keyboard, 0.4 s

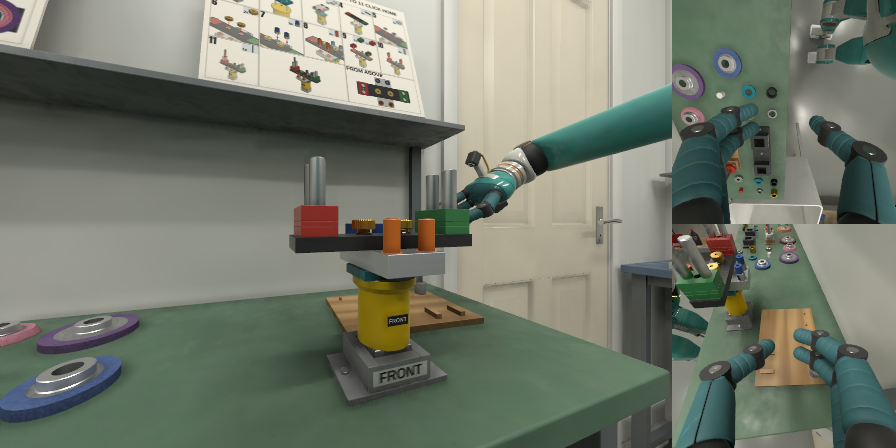R 210 -3 422, -81 55 -18, -24 -4 97, 20, tips 0 -19 145, 12 18 146, -12 18 147. L -264 -74 53, 1 100 1, 28 1 -96, 56, tips 0 37 146, 12 -36 147, -12 -36 147. Base. Head -18 0. Camera 162, 0 0 100, 100 0 0

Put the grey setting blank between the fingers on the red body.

R> d5 f19 w18 k2 e8 j7
